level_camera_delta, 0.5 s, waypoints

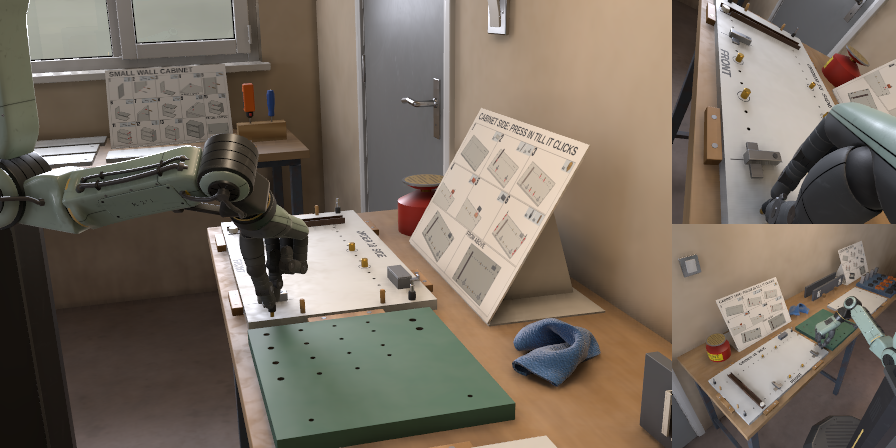R -112 424 1072, 1 100 4, 38 -4 92, 0, tips 19 44 148, 22 64 150, 8 54 76, -14 51 68. Base. Camera 457, -1 28 96, 100 4 0

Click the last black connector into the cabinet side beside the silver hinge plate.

R499520499t501508498i501492497m500499500r500500500 B500500500
